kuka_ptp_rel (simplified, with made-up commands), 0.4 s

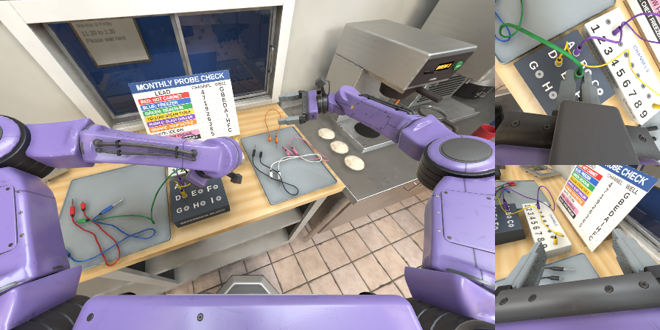R joints 104 34 58 56 32 -72 85, 682 -131 229, 18 94 -28, 94 -9 32, 94. L joints 114 33 73 124 -41 -141 -151, 423 169 169, 31 54 -78, 92 -37 10, 11. Torso joints 826. Base. Head 0 52. Camera 126 -1 596, 62 0 -78, 0 -100 0

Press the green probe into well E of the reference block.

R: PTP_REL {A1 0.01, A2 0.13, A3 0.00, A4 0.10, A5 0.01, A6 -0.03, A7 -0.04}
L: PTP_REL {A1 -3.94, A2 -3.16, A3 -1.33, A4 -2.85, A5 -2.88, A6 0.11, A7 -1.57}
L: GRIP(0.0)
